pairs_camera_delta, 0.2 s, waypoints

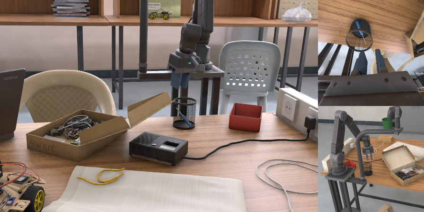R 70 -78 1352, -19 90 40, -78 11 -61, 24. Camera 1249, 3 -95 -31

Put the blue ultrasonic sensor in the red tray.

position x=-43 y=-14 z=-28 rotation rx=-5.7 ry=+12.7 rz=+3.6 grip=+28
